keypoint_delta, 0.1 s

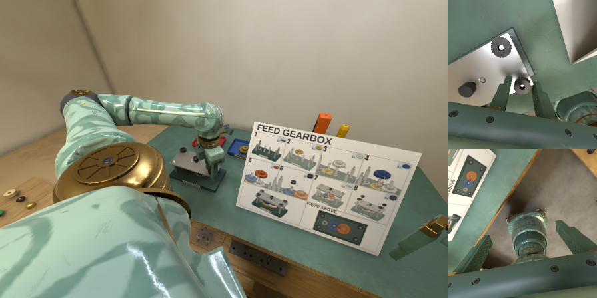R 295 275 41, 0 100 0, 47 0 -88, 110. L -45 425 408, 0 100 1, 48 1 -88, 35. Base. Head 62 39. Camera 524, 0 63 78, 100 0 0

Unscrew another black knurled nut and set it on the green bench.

R500500500 L500500499481501530520501471 B500500500
